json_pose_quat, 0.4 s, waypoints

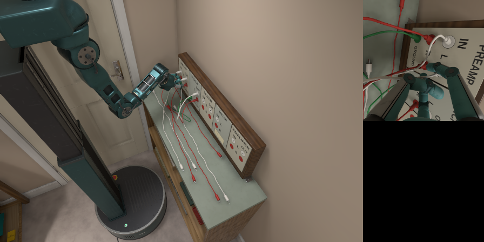R 515 209 1007, 76 26 -59, 65 -27 71, 25, tips 0 30 107, 14 8 153, -14 8 153. Base. Camera 151 -727 1864, 23 59 -77, 92 -39 -2
{"arm": {"position": [0.515, 0.209, 1.007], "rotation": [0.166, 0.678, 0.581, 0.419], "gripper": 0.025, "thumb": [0.000, 0.030, 0.107], "index": [0.014, 0.008, 0.153], "middle": [-0.014, 0.008, 0.153]}, "base": [0.000, 0.000, 0.000]}

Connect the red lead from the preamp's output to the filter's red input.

{"arm": {"position": [0.517, 0.209, 0.980], "rotation": [0.169, 0.676, 0.584, 0.417], "thumb": [0.000, 0.030, 0.106], "index": [0.013, 0.008, 0.153], "middle": [-0.015, 0.008, 0.152]}}
